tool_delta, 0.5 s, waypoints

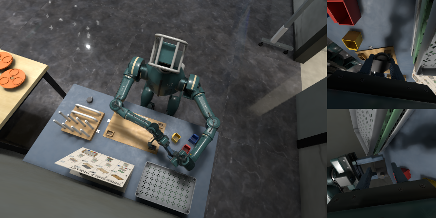R 166 1164 204, 59 49 -64, -32 87 38, 55. L 181 1176 189, -33 86 39, -75 2 -66, 43. Base. Camera 1949, 9 91 41, 99 -10 0

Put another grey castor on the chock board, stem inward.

R500500503500500500460 L500500500500500500490
